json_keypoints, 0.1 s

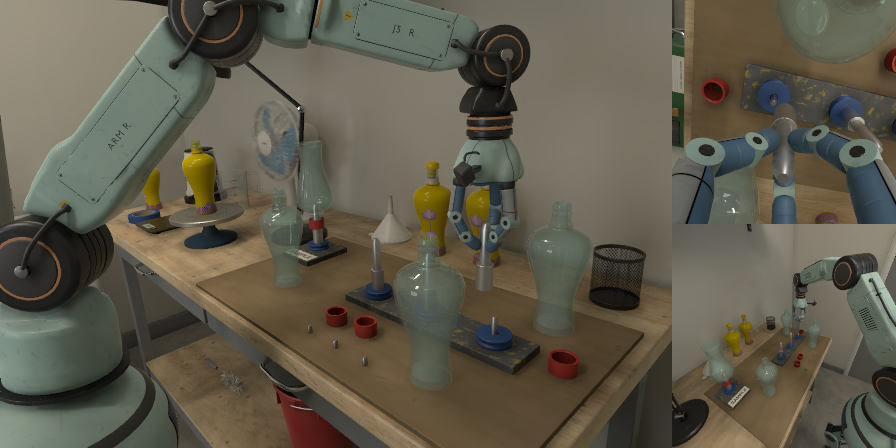R 476 -329 190, -1 1 -100, 27 96 0, 10, tips 0 -12 146, 10 6 146, -12 7 145. Base. Camera -73 -681 419, 59 75 -29, 77 -63 -7
{"arm": {"points": [477.1, -329.5, 309.8, 471.7, -343.1, 189.8, 479.6, -314.5, 189.8], "thumb": [0.0, -12.4, 145.5], "index": [10.5, 6.1, 145.5], "middle": [-12.0, 7.1, 145.5]}, "base": [0.0, 0.0, 0.000]}

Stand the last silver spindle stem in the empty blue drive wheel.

{"arm": {"points": [485.0, -341.3, 305.8, 481.8, -351.1, 185.8, 487.1, -331.8, 185.8], "thumb": [0.0, 4.4, 136.5], "index": [-11.1, -5.9, 130.7], "middle": [8.9, -5.9, 130.5]}, "base": [-0.2, 0.2, 0.000]}
